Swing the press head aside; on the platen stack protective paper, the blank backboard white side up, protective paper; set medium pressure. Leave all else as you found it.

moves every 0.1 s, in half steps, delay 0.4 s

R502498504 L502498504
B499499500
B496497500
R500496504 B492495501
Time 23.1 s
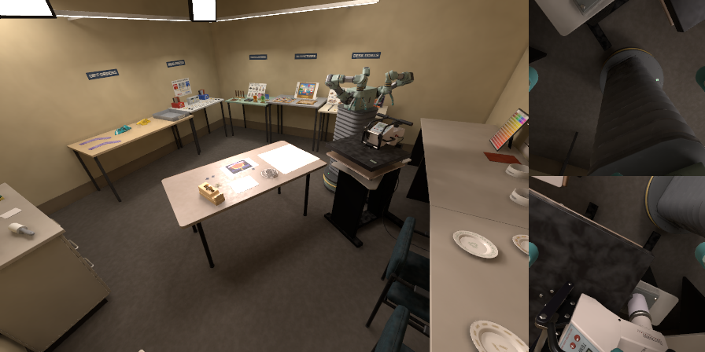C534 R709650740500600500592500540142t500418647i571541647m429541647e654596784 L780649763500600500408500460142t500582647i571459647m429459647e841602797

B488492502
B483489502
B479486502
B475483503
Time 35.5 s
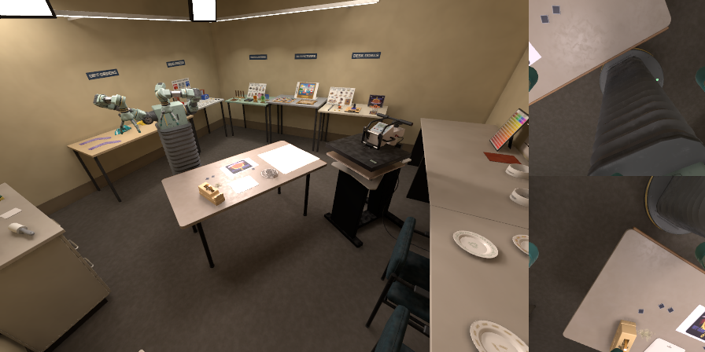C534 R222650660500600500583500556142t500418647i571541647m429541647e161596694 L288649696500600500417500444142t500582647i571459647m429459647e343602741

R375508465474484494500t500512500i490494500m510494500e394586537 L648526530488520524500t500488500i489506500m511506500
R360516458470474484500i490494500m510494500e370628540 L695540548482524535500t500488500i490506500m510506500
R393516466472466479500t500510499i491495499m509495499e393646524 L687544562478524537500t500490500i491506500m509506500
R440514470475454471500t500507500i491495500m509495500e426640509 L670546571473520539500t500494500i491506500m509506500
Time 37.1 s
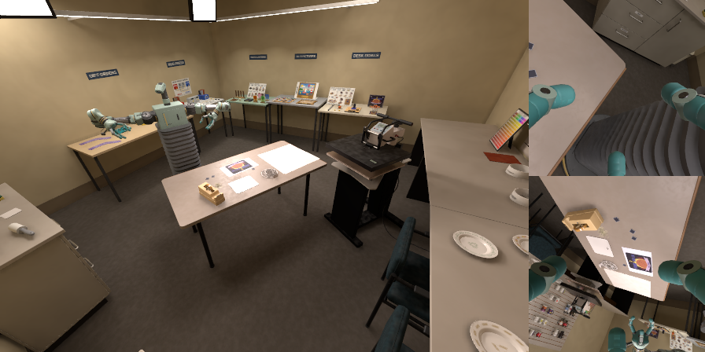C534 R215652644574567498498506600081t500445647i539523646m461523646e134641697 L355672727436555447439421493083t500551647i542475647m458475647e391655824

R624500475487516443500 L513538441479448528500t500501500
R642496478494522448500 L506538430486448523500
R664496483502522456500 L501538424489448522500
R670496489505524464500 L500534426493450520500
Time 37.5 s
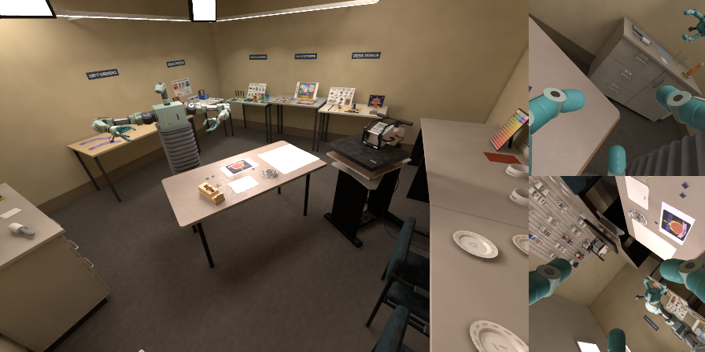C534 R233653638595530499493526596088t500447647i545526647m455526647e135644696 L359678722441525423458409503065t500544646i533481646m467481646e387661837

R659496493507528469500 L505530433496450517500
R628494502508532477500 L509522442499452513500e510524440
R594490507508538484500 L509518449505458511500
R565486512508540493500 L507518449512464508500
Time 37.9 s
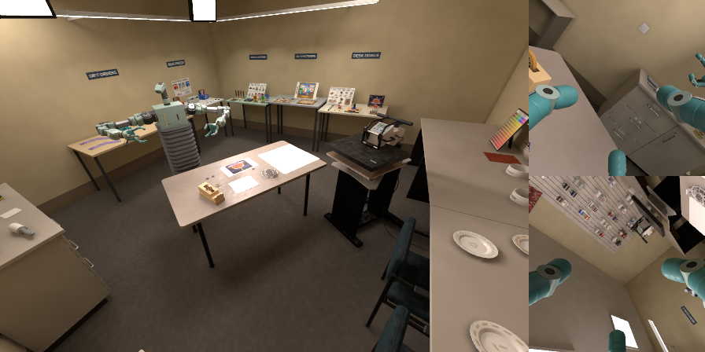C534 R259652633599500486513528595089t500447647i546526647m455526647e142653686 L361684709465511407471404500079t500547646i541477647m459477647e386669835

R549484514508540499500 L509514449521468504500
R545484514506536510500 L510514446530472499500
R543486515505534524500 L512512445538476493500
R541488516503532538500 L514510449545480488500
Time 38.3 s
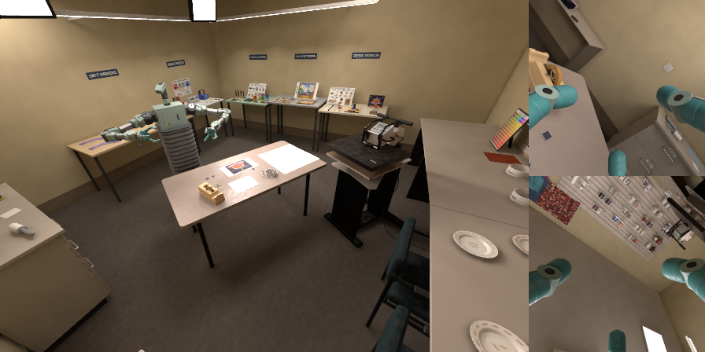C534 R281651632594489466535521591089t500447647i546526647m454527647e157664673 L363690698491509401481402492079t500548646i541476647m459476647e388674825

R536490520498530553500 L516504455550484484500
R530490520490528567500 L517500463556486479500
R524488521484526578500 L518494469562488477500
R516484519480524588500 L520488479566488475500
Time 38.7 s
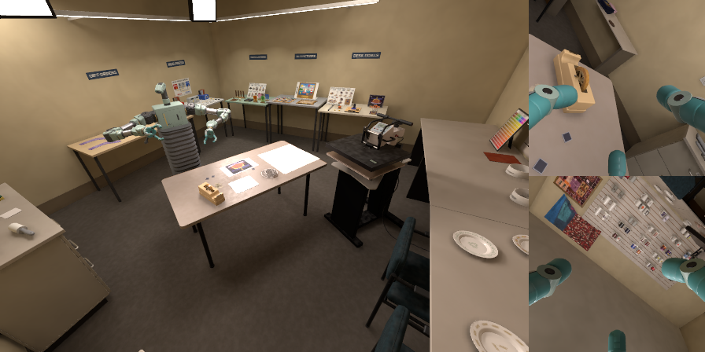C534 R289649633584497446553521582089t500447647i546526647m454527647e168661666 L366693688508527404483406472079t500548646i541476647m459477647e391670810

R508478519476522599500 L519482488569490474500
R499472520470520607500 L517474499573490472500
R489464522465518616500 L515464509576490473500
R487464521469514599500 L510464513563492481500
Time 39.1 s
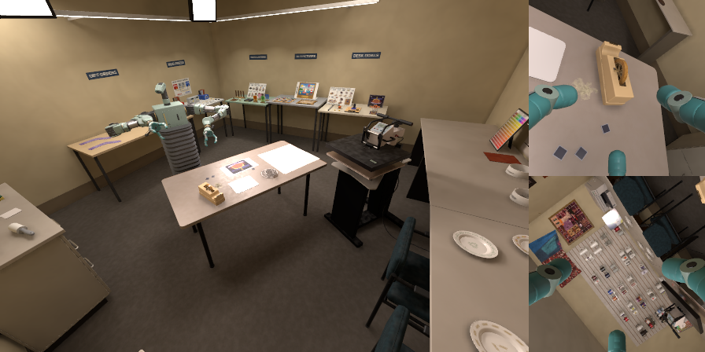C534 R294649636570525432552548571089t500447647i546526647m454527647e184648658 L370694681521556420475424441079t500548646i541477647m459477647e392655792

R490474513482510561500 L503476512539496489500
R494488507
hold
hold
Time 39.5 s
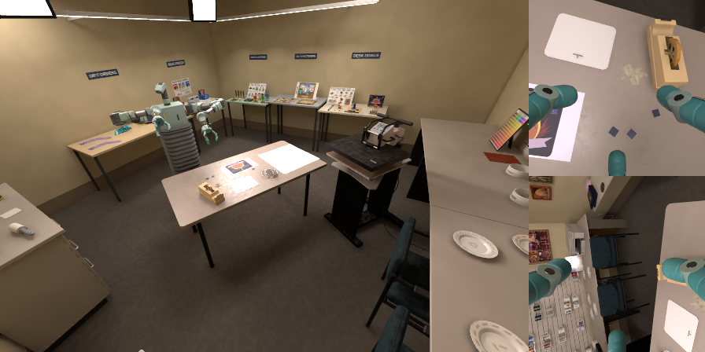C534 R293645639537546419515583554090t500447647i546526647m454527647e204624658 L374691681536580452470461413079t500548646i541477647m459477647e385634774

R498498501500500500500
hold
hold
hold
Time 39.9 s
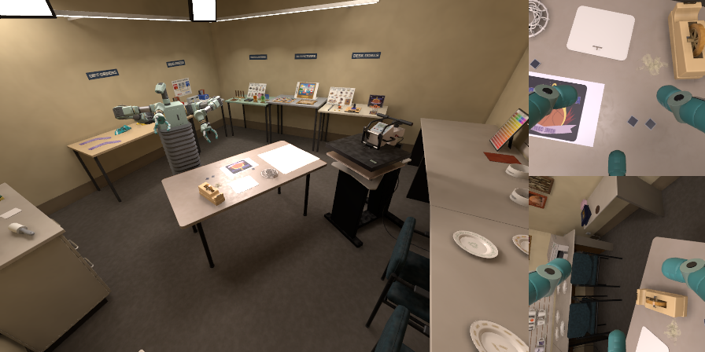C534 R292643640526547416501587549090t500447647i546526647m454527647e212613662 L374689683539583461469472409079t500548646i541477647m459477647e381627769

hold
R498498505 L497494503
hold
R498496505 L497494503
R498496505
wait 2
